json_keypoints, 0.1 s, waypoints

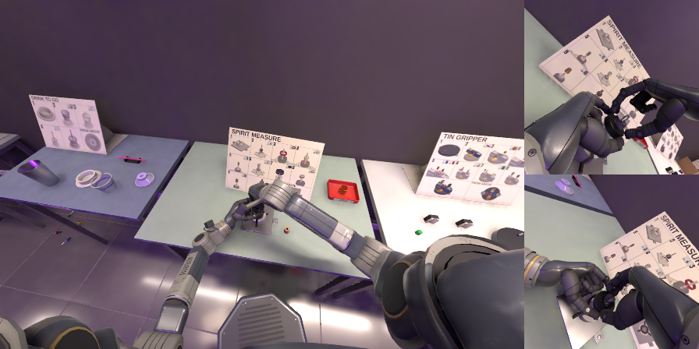R 464 -48 121, 0 -1 -100, 95 31 0, 35, tips 15 22 125, 24 72 126, 6 72 126, -10 41 63, -22 40 57. L 464 -45 96, -1 -100 0, -100 1 -1, 27, tips 16 -18 124, 16 -75 126, 7 -45 62, -10 -43 56, -22 -42 50. Base. Head -9 50. Camera 109 -12 730, 64 -10 -76, -15 -99 0
{"right": {"points": [464.3, -46.8, 241.5, 437.8, -56.2, 121.6, 490.0, -39.0, 121.3], "thumb": [14.9, 21.8, 124.7], "index": [24.0, 71.8, 125.8], "middle": [5.8, 71.6, 125.5], "ring": [-10.0, 41.1, 62.6], "little": [-22.0, 40.0, 57.3]}, "left": {"points": [465.1, 75.0, 96.1, 440.3, -44.8, 95.8, 487.7, -45.2, 96.0], "thumb": [15.7, -18.0, 124.2], "index": [15.5, -75.5, 125.8], "middle": [6.6, -45.2, 62.3], "ring": [-10.1, -43.2, 55.7], "little": [-21.7, -42.0, 50.4]}, "base": [0.0, 0.0, 0.000], "head": [-0.151, 0.868]}

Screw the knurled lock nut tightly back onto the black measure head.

{"right": {"points": [463.8, -47.0, 239.9, 448.5, -70.9, 120.0, 479.4, -24.8, 119.8], "thumb": [14.5, 21.1, 124.7], "index": [24.0, 71.9, 125.8], "middle": [5.8, 71.7, 125.5], "ring": [-10.0, 41.1, 64.5], "little": [-21.7, 40.0, 58.1]}, "left": {"points": [465.4, 74.6, 95.7, 448.0, -45.2, 95.5, 480.7, -45.5, 95.6], "thumb": [16.3, -34.8, 121.1], "index": [16.4, -57.5, 122.2], "middle": [6.6, -44.4, 62.9], "ring": [-10.2, -43.5, 55.6], "little": [-21.3, -42.0, 50.4]}, "base": [0.1, -0.5, 0.000], "head": [-0.153, 0.868]}
